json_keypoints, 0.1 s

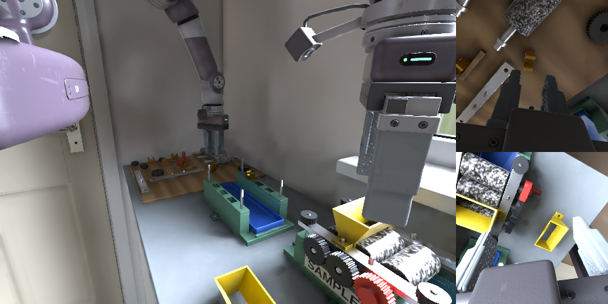R 401 -302 213, 0 0 -100, -81 -58 0, 94. L 486 276 88, -1 -1 -100, 56 -83 0, 28. Base. Camera 177 -414 304, 45 85 -28, 88 -47 0
{"right": {"points": [400.9, -302.6, 332.6, 447.3, -268.9, 212.8, 354.7, -335.5, 212.4]}, "left": {"points": [486.7, 276.5, 207.9, 499.1, 255.9, 87.9, 472.1, 295.7, 88.0]}, "base": [0.0, 0.0, 0.000]}

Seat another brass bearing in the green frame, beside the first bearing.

{"right": {"points": [401.0, -302.8, 332.4, 447.3, -269.1, 212.6, 354.8, -335.7, 212.3]}, "left": {"points": [486.7, 282.9, 191.9, 499.9, 264.0, 71.7, 471.8, 303.2, 72.1]}, "base": [0.1, 0.1, 0.000]}
